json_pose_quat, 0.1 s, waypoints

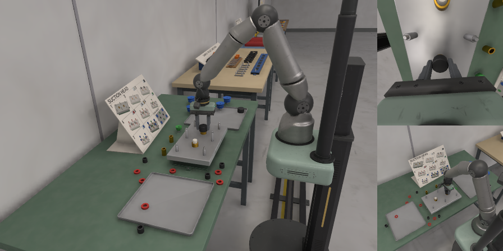R 449 54 94, 0 0 -100, 99 13 0, 39. Base. Camera 60 1218 700, 33 -84 -44, -94 -35 -5
{"arm": {"position": [0.449, 0.054, 0.094], "rotation": [0.000, -0.661, -0.750, 0.001], "gripper": 0.039}, "base": [0.000, 0.000, 0.000]}

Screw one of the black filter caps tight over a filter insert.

{"arm": {"position": [0.450, 0.054, 0.092], "rotation": [0.000, -0.905, -0.425, 0.001], "gripper": 0.000}, "base": [0.000, 0.000, -0.001]}
